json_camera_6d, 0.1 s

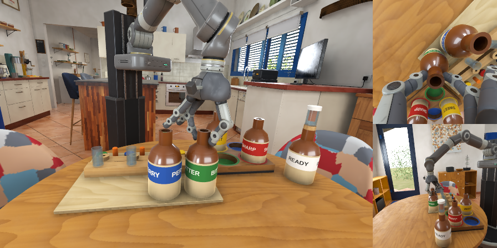R 51 32 510, -8 95 29, -79 -24 57, 33, tips 0 -29 176, 30 120 161, 0 28 177, -30 119 162. Camera 348, 5 -96 -26
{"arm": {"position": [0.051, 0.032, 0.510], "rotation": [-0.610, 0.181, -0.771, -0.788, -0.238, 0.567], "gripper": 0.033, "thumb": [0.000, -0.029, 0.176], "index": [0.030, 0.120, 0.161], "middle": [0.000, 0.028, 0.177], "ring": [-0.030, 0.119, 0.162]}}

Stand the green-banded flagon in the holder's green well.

{"arm": {"position": [0.051, 0.032, 0.510], "rotation": [-0.610, 0.181, -0.771, -0.788, -0.239, 0.567], "gripper": 0.015, "thumb": [0.000, 0.009, 0.157], "index": [0.030, 0.116, 0.165], "middle": [0.000, -0.027, 0.145], "ring": [-0.030, 0.115, 0.165]}}
